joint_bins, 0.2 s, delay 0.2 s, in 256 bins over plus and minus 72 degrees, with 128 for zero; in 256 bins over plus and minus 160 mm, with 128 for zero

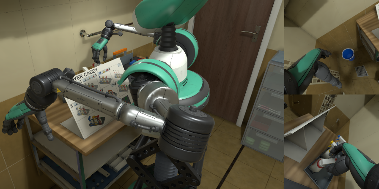R joints 76 65 -65 74 113 -80 -66, 521 -363 211, -1 -1 -100, 32 95 -1, 32, tips 15 23 124, 24 70 125, 7 70 125, -10 40 66, -21 39 60. L joints 75 132 -56 132 109 -59 6, 301 437 335, -1 0 -100, -100 0 1, 96, tips 15 12 123, 21 -106 124, 4 -106 125, -12 -107 122, -28 -104 102. Torso joints 295. Base. Camera -162 834 797, 27 -81 -52, -94 -34 4

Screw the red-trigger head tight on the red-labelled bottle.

130 123 127 121 127 121 117 86 128 128 128 128 128 128 128 128 128 128 128 128 128 128 128 128 128 128 128 128 128 128 255 128 128 128 128 128 128 128 128 128 128 128 128 128 128 128 128 128 128 128
